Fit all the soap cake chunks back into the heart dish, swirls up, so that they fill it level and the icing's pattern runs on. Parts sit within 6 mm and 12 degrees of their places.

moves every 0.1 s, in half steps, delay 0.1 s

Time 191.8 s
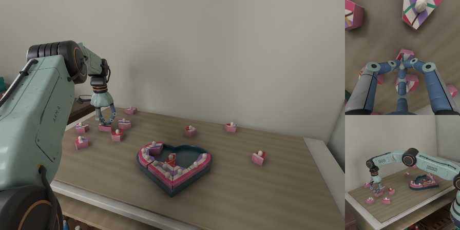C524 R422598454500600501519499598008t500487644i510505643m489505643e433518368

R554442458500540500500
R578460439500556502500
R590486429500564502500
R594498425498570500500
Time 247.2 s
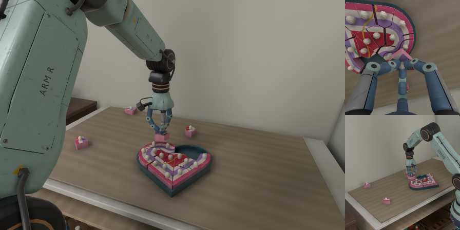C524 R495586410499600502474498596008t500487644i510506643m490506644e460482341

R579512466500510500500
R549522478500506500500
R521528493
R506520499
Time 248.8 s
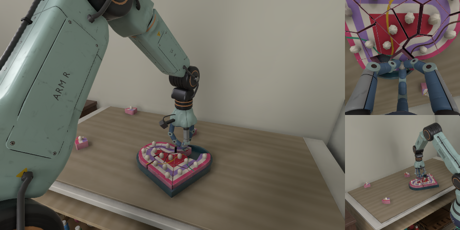C524 R510598404502600503479497598008t500487644i510506643m490506644e467486343

R490512497
R492508497
hold
hold
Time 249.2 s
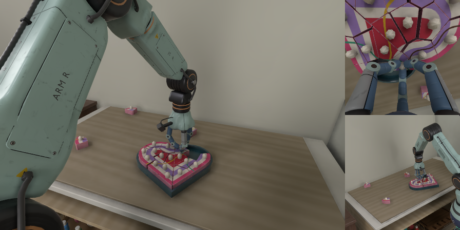C524 R509599403502600503479497598008t500487643i510506643m490506644e466485344

hold
Rt500508496i489495494m512493493
R500500500t500501500i499500500m501500500
Rt500498500i502501500m498501500
R500498498t500496500i503502500m497502500
R500496498t500488501i511506501m489506501
R500494500t500484502i515508502m484509501
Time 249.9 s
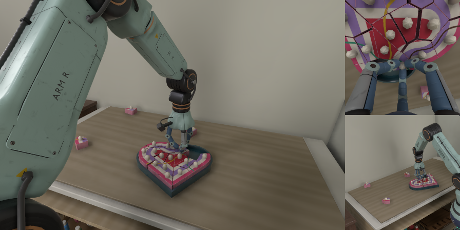C524 R509599403502600503479497598013t500485644i512507643m487508644e466485343

R500482500t500488502i513507503m488507502
R497470506t500504501i498498502m504497501
R483470526506508499500t500510501i492495501
R467482550514518500500t500511500i490495500m510494500
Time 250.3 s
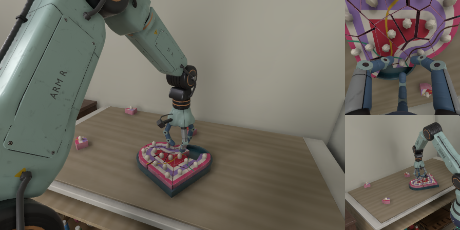C524 R508594404502600504479497598035t500475646i522513647m478513647e464484342

R454490575520524502500t500511500i489494500m510494500
R445496588522528503500t500503499i496498498m504498498
R440500591524530503500t500510496i487492493m514492493
R440500593526532503500t500502500i497498499m503498499
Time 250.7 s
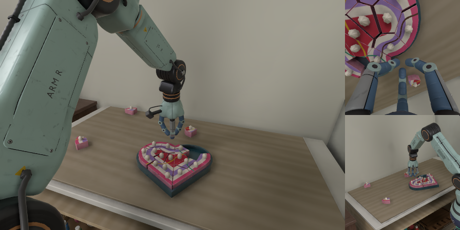C524 R499592419503599516496484599013t500485646i513507646m487507646e461485344

R440500595524532499500t500509497i489493495m511494495
R440500595525532495500t500499503i502502504m498502504
R440502595525530495500t500503499i496498499m504498499
R440502595527530497500t500500501i500501500m500500501
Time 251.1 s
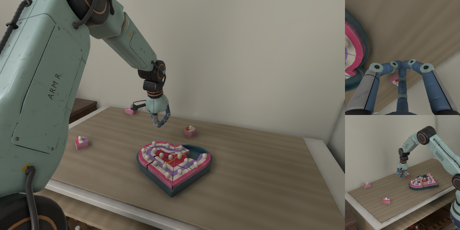C524 R485592440509594531519467593000t500491645i507503644m493504644e454489349

R439502597530530500500t500499501i502502502m498501502
R440500595530528504500i503502502
R440502595531526512500m498501501
R440502595534524518500
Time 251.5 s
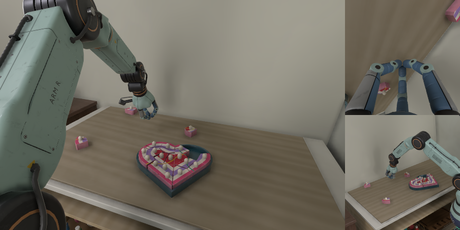C524 R472592461517587546539451578004t500490646i509505646m491505647e447496356

R440502595535522523500
R442502595535520527500
R442502595533518528500
R442504595531516528500
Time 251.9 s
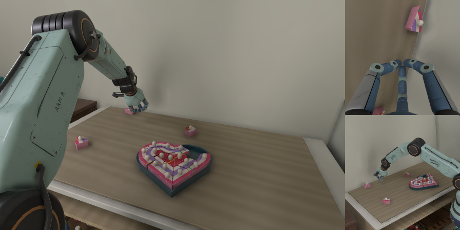C524 R457592484512575565563443553006t500489647i510506647m491505646e443511365

R444504592530516530500
R447504588529514530500
R459506567521510523500
R472510547516506518500
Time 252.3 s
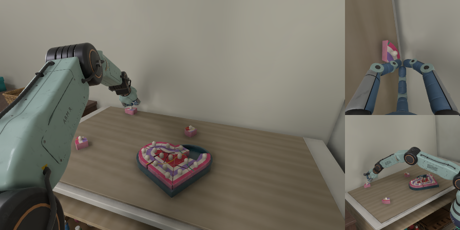C524 R445592502506564577578449536006t500489647i510506647m491505647e441524371

R482508528511504511500
R494504513
R497500506504500500500
hold
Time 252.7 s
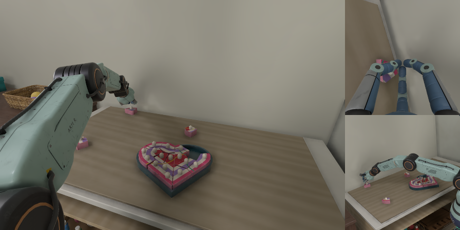C524 R441593509504559581583454530006t500489647i510506647m491505647e441534374

hold
hold
R504504502498500498500
R505506507496500498500
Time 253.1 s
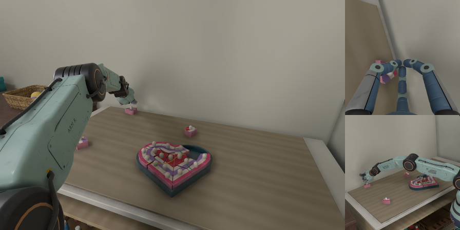C524 R441593509503558581583453530006t500489647i510506647m491505647e441534374

R503518508
R501526506
R500528502
R500518500498500500500
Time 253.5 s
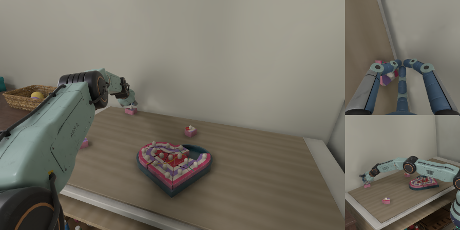C524 R442598510504559580583453530006t500489647i510506647m491505647e442541375

R500510486490502499500
R500502470480502498500
R500494450468502496500
R502496436458504497500
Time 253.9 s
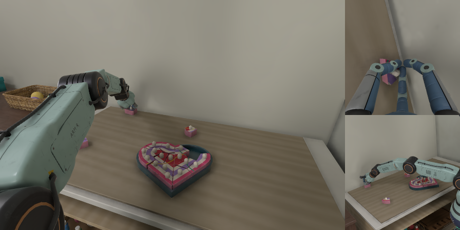C524 R442600506506567574583455534005t500490646i510506647m490505647e441536374

R503498428454504496500
R504498424454504498500
R504498424457502505500
R504500422458500511500
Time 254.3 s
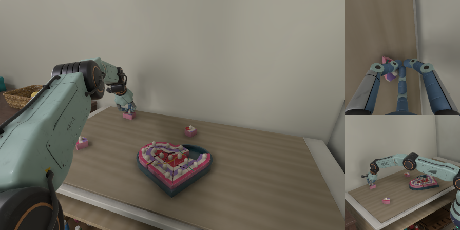C524 R442599492509585552583464544005t500490646i510506647m490505647e440532373

R504500420458500513500
R504500422458500513500
R504502424461500507500
R503502430463500503500
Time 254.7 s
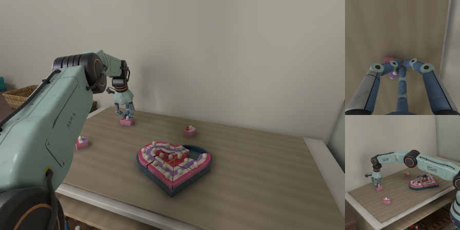C524 R443600472501598521585488552006t500489647i510506647m490505647e443527372

R501500444470500500500
R501498460478500499500t500494500i505503500m495503500
R501486480t500490500i508505500m492505500
R501474494496502500500
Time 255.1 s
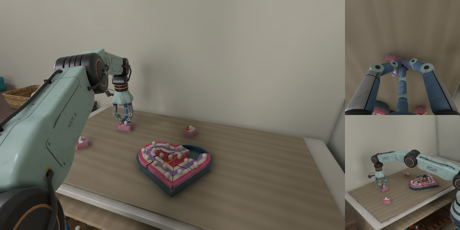C524 R444600462501600504584497553008t500488647i510506647m490506646e444528372

R501472492498512500500
R500482486498520502500i502501500
R500490486498522502500
R501498488498520500500
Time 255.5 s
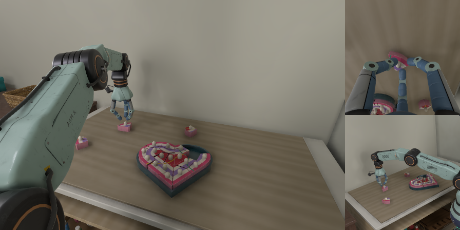C524 R444595459501600501589498545024t500480647i517510647m483510646e444524371

R501500492498512500500
hold
R500500498500502500500
hold
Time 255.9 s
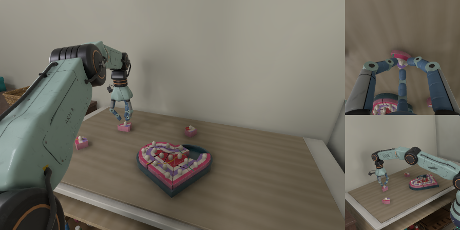C524 R444594457501600500593499538024t500480647i518510647m483510646e443522371

hold
hold
R505502495
R507502491500502502500
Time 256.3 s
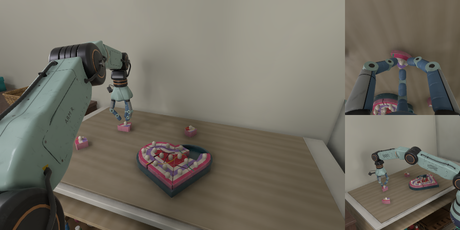C524 R444594457501600501593499537024t500480647i518510647m483510646e443522370

R507500493502502502500
hold
R500500498
hold
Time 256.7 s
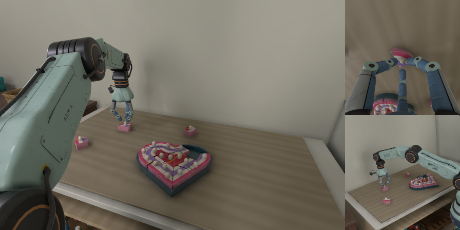C524 R445595456500600501593499536024t500480647i518510647m483510646e444519369

hold
hold
R500516500
R500532500500498502500t500501500i499499500m501500500
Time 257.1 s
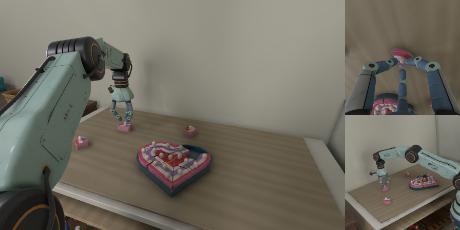C524 R445595456500600501593499536024t500480647i518510647m483510646e444518369

R500532500t500505498i494497497m506497497
R500524500t500501500i499500500m501500500
Rt500505498i494496497m506496497
R500504500t500508497i490494495m510494495
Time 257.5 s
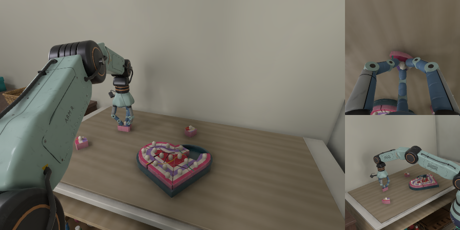C524 R445601456499600501593500537017t500483645i514509645m486509645e444520370

Rt500516492i480488487m520488487
Rt500518490i477487483m523486483
Rm523488484
Rt500515491
Ri478489485
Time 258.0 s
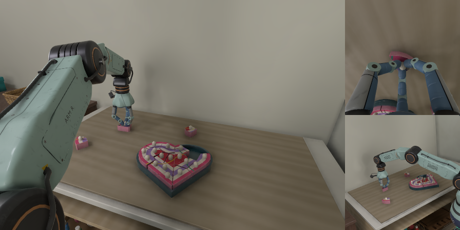C524 R445601456499600501593500537008t500488643i511505643m489506643e444521370

hold
hold
R509484495500502500500
R522470485500504500500
R551474466500512500500
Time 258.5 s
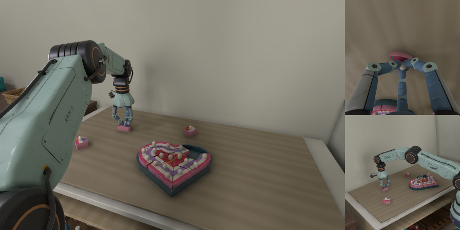C524 R446600455499600501593500537008t500488643i511505643m489506643e444520370

R577490449500518500500
R592496439500520500500
R595496437498520500500
R595490437498520500500
